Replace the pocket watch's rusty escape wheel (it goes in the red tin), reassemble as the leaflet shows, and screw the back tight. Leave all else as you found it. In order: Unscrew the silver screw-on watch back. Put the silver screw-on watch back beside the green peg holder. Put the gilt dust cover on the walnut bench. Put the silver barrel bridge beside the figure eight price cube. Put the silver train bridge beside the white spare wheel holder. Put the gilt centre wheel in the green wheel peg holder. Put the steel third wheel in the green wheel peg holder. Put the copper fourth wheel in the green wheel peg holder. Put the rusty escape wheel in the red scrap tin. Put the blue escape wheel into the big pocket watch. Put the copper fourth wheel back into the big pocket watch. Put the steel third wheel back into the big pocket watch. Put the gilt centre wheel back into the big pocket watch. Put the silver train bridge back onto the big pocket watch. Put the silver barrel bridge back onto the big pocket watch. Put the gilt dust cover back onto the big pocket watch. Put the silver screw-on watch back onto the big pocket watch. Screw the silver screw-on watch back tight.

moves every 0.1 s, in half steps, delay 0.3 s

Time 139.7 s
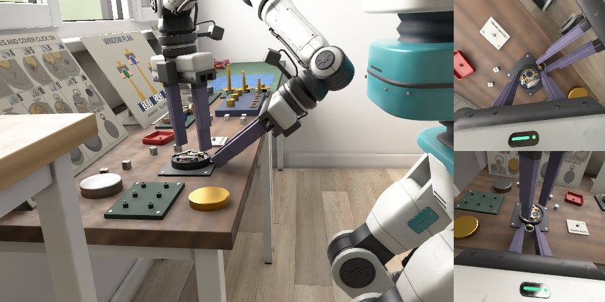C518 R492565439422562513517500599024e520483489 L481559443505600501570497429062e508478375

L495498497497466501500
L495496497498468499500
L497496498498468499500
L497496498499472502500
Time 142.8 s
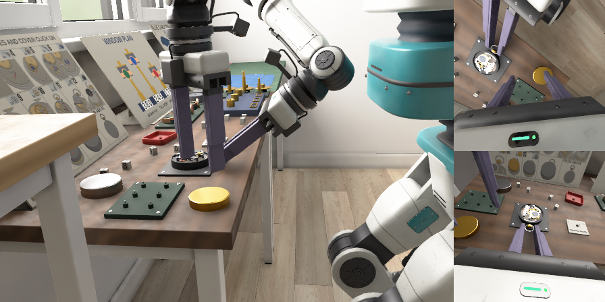C518 R492565439422562513517500599024e520483489 L487555407501600500555500417078e520475342

L507528476500516500500
L505528486e505502496
L501522496498502499500e499498502
L500510500e496506502
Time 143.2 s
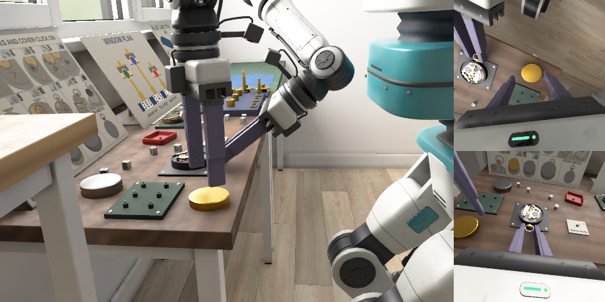C518 R492565439422562513517500599024e520483489 L489558399500600500537500407078e526476335

L500502500500500500500e500502500
hold
hold
hold
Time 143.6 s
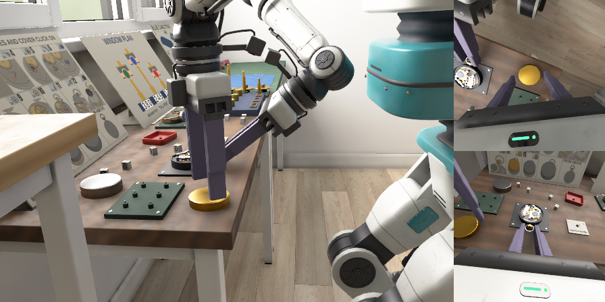C518 R492564439422562513517500599024e520483489 L490561398500600500535500406078e526477334

hold
hold
L499512502
L497520501
L498520499
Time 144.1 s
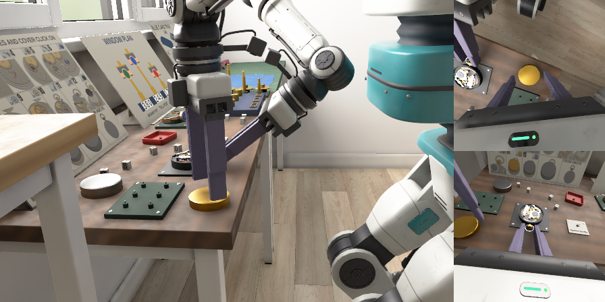C518 R492565439422562513517500599024e520484489 L490561397500600500535500406078e526477334

L500516500
hold
hold
L500500500500500500475
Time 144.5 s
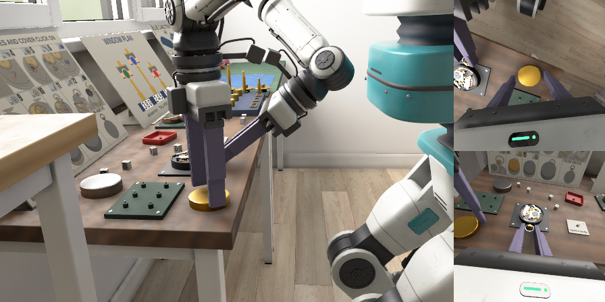C518 R492565439422562513517500599024e520484489 L489565397500600500535500406078e526478334

hold
hold
hold
hold
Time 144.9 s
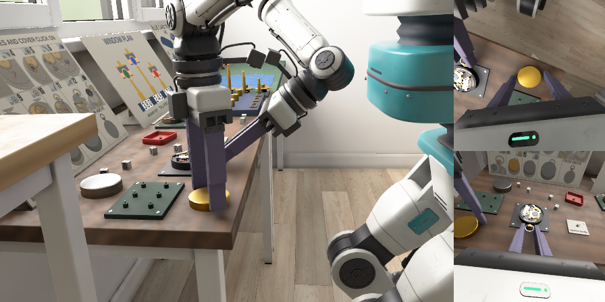C518 R492565439422562513517500599024e520484489 L489566398500600500535500406078e525479335

hold
L500480500
L499460504500498500500
L496456517500488500500
L491466530498478499500
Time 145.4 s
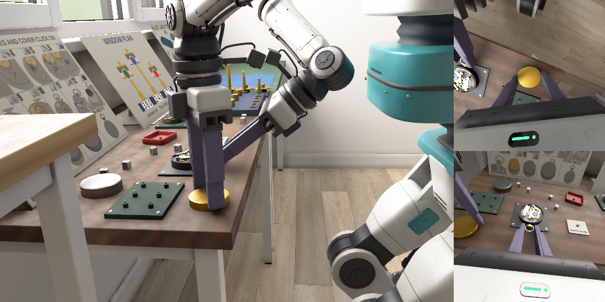C518 R492565439422562513517500599024e520484489 L489566398500600500535500406063e525479335

L487482544499470497500
L485494550501466498500
L486500553500464500500
L486500553500462500500
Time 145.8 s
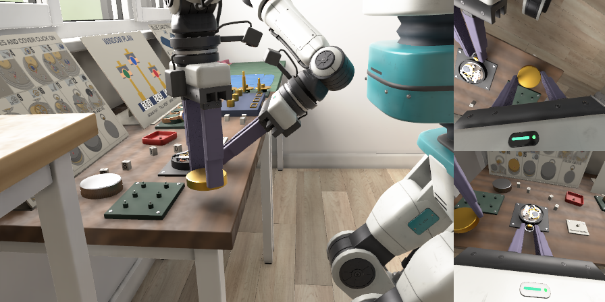C518 R492565439422562513517500599024e520484489 L489558401500600499543499410063e524476337

L485500555498462499500e472496549
L485500555500464500500e474490553
L486500553500464500500e477498548
L485500550500464500500e479502549
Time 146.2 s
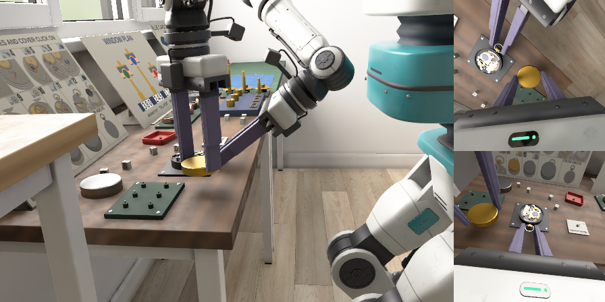C518 R492565439422562513517500599024e520484489 L486557413502600499566498425063e517475347

L486500553498464499500
L486500553498464499500
L487500551500464500500
L486500549500466500500
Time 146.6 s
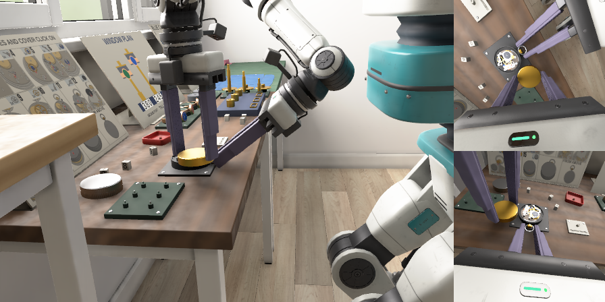C518 R492565439422562513517500599024e520484489 L483557424503600499584497446063e512475358

L486500542500472500500
L490502532500478500500
L495506521500486500500
L498510511500492500500
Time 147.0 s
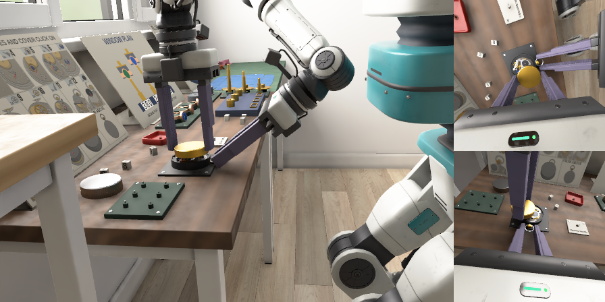C518 R492564439422561513517500599024e520484489 L480557436504600499596496471063e509475370

L498508503
hold
hold
hold
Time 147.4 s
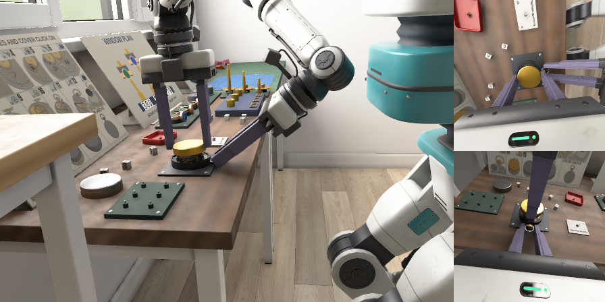C518 R492565439422562513517500599024e520484489 L479558441505600499598495483063e508476375

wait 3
L500504500
L501510498
L501512498
L500510500
L500506500
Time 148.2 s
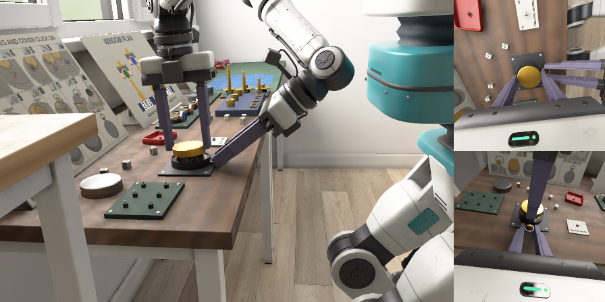C518 R492565439422562513517500599024e520484489 L479559441505600499598495483063e508477375

hold
hold
L500504500
L500508500
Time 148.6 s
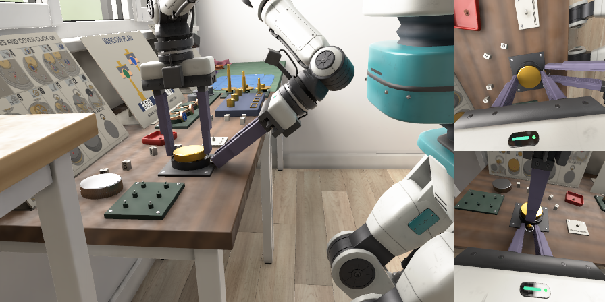C518 R492565439422562513517500599024e520484489 L479561441505600499598495483063e508478375

hold
hold
L500502500500500500511
hold
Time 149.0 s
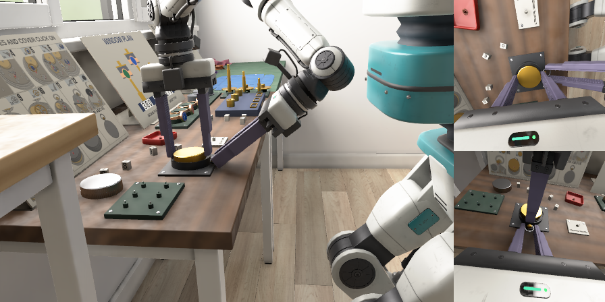C518 R492565439422562513517500599024e520484490 L479562441504600499598495483063e508478375

hold
hold
L500502500
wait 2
L500494500
